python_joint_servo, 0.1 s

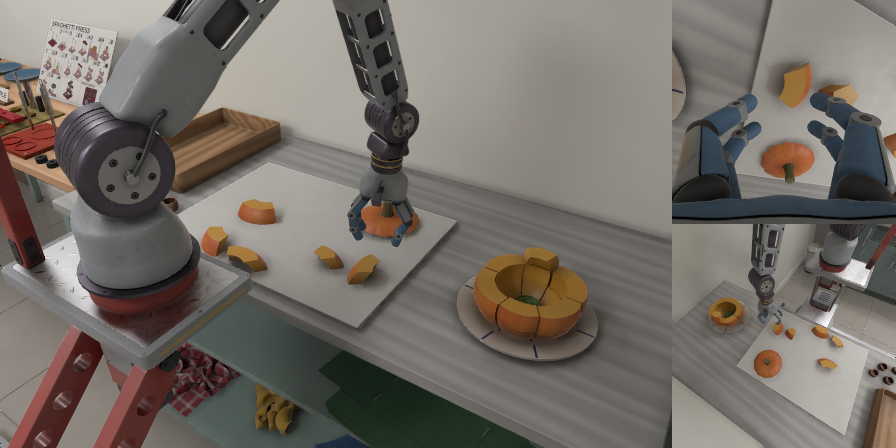R joints 20 43 117 8 22 -138, 641 -146 121, -2 7 -100, -36 93 7, 58, tips 19 -37 146, 18 37 147, -18 37 147, -18 -37 146. Torso joints 552. Base. Camera -193 -627 751, 69 49 -54, 57 -82 -2
arm.servo_j([0.343, 0.758, 2.045, 0.145, 0.386, -2.417])
arm.gripper.move(0.058)
arm.move_thumb(0.019, -0.037, 0.146)
arm.move_index(0.018, 0.037, 0.147)
arm.move_middle(-0.018, 0.037, 0.147)
arm.move_ring(-0.018, -0.037, 0.146)
torso.move(0.552)
base.move(0.000, 0.000, 0.000)

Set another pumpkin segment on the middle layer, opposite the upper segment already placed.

arm.servo_j([0.285, 0.756, 2.095, 0.119, 0.328, -2.512])
arm.move_thumb(0.019, -0.037, 0.147)
arm.move_middle(-0.018, 0.038, 0.147)
arm.move_ring(-0.018, -0.037, 0.147)
